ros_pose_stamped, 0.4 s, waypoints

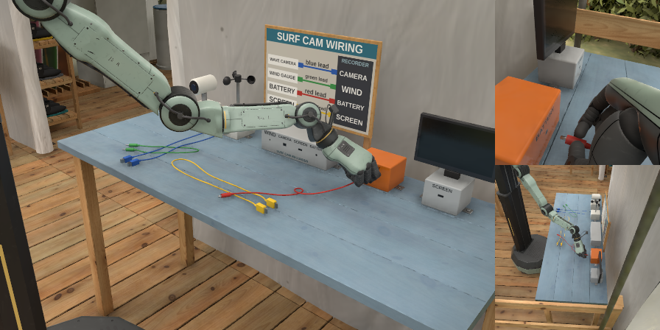R 825 -280 839, 44 13 -89, 28 -96 0, 0, tips 23 42 129, 25 67 131, 8 54 76, -14 52 67. Base. Camera -88 -1258 1491, 44 80 -42, 88 -48 0
pose: {position: {x: 0.8255, y: -0.2796, z: 0.8391}, orientation: {x: -0.963, y: -0.136, z: -0.232, w: 0.033}}
gripper: {position: 0.0000}
thumb: {thumb_x: 0.0226, thumb_y: 0.0417, thumb_z: 0.1286}
index: {index_x: 0.0246, index_y: 0.0667, index_z: 0.1308}
middle: {middle_x: 0.0082, middle_y: 0.0542, middle_z: 0.0755}
ring: {ring_x: -0.0137, ring_y: 0.0517, ring_z: 0.0674}
base: {forward: 0.0000, left: 0.0000, turn_left: 0.000}

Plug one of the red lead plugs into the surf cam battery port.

pose: {position: {x: 0.8425, y: -0.2751, z: 0.8401}, orientation: {x: -0.962, y: -0.135, z: -0.233, w: 0.032}}
gripper: {position: 0.0003}
thumb: {thumb_x: 0.0227, thumb_y: 0.0459, thumb_z: 0.1266}
index: {index_x: 0.0256, index_y: 0.0618, index_z: 0.1278}
middle: {middle_x: 0.0082, middle_y: 0.0534, middle_z: 0.0762}
ring: {ring_x: -0.0137, ring_y: 0.0518, ring_z: 0.0674}
base: {forward: -0.0005, left: 0.0000, turn_left: 0.000}
